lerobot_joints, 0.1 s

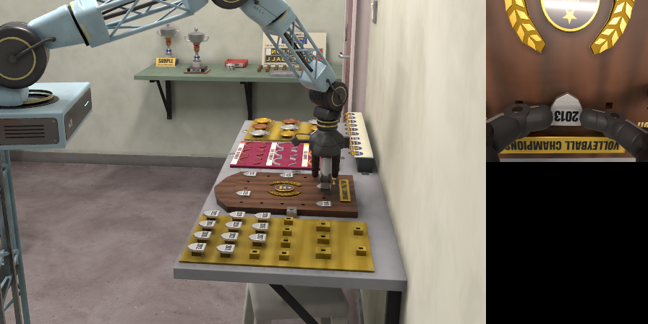R joints -10 67 18 74 -21 41 -46, 820 285 29, 1 5 -100, 19 98 5, 29, tips 0 -28 158, 30 102 173, 0 24 160, -30 103 172. Torso joints 588. Base. Camera 469 -1408 651, 6 95 -30, 100 -7 0
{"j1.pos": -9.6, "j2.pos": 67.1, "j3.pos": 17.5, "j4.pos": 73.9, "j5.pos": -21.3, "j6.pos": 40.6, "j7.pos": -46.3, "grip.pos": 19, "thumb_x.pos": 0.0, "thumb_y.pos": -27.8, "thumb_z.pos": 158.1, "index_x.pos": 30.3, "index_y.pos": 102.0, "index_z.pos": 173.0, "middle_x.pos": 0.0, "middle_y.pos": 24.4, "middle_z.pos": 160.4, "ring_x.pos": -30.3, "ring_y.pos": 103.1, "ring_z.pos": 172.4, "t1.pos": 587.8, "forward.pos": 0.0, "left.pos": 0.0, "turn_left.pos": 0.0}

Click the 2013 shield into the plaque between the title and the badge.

{"j1.pos": -9.6, "j2.pos": 67.5, "j3.pos": 17.4, "j4.pos": 73.7, "j5.pos": -21.4, "j6.pos": 40.4, "j7.pos": -46.3, "grip.pos": 9, "thumb_x.pos": 0.0, "thumb_y.pos": -24.5, "thumb_z.pos": 156.8, "index_x.pos": 30.3, "index_y.pos": 101.9, "index_z.pos": 173.1, "middle_x.pos": 0.0, "middle_y.pos": 20.6, "middle_z.pos": 158.2, "ring_x.pos": -30.3, "ring_y.pos": 103.0, "ring_z.pos": 172.5, "t1.pos": 587.8, "forward.pos": 0.1, "left.pos": 0.0, "turn_left.pos": 0.0}
